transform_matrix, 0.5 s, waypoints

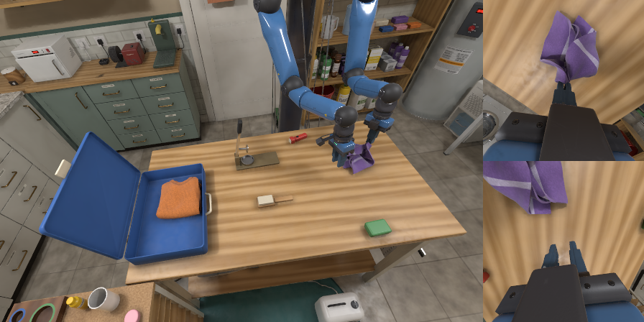R 610 -22 95, 10 8 -99, 97 19 12, 25. L 519 167 91, 14 -7 -99, -88 -47 -9, 2. Base. Camera 1171 -445 837, -66 2 -75, 13 99 -8
right matrix: -0.197 0.975 0.104 0.610 0.979 0.189 0.076 -0.022 0.055 0.117 -0.992 0.095; gripper: 0.025
left matrix: 0.463 -0.875 0.141 0.519 -0.877 -0.475 -0.070 0.167 0.128 -0.091 -0.988 0.091; gripper: 0.002
base: 0.000 0.000 0.000

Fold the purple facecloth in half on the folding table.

right matrix: -0.239 0.971 0.011 0.612 0.971 0.238 0.014 0.054 0.011 0.014 -1.000 0.058
left matrix: 0.461 -0.876 0.138 0.514 -0.875 -0.475 -0.094 0.178 0.148 -0.077 -0.986 0.093; gripper: 0.001
